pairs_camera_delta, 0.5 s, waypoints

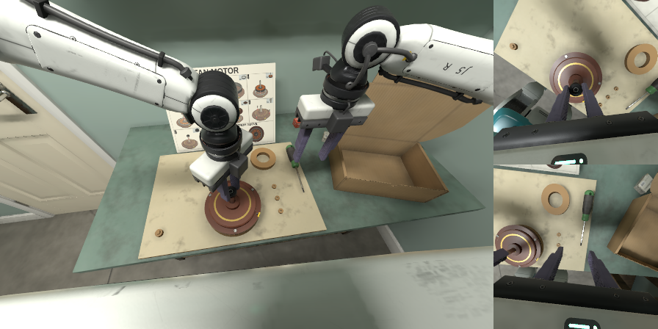R 169 -24 440, 0 59 81, 100 -7 5, 60. L -43 68 431, 0 59 81, 58 -66 48, 30. Base. Camera 532, 0 -59 -81

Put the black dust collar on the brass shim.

R: position x=+0 y=+0 z=+0 | L: position x=+0 y=+30 z=+42 rotation rx=+0.0 ry=+0.1 rz=+0.0 grip=-30 | base forward=+0 left=+0 turn_left=+0.0
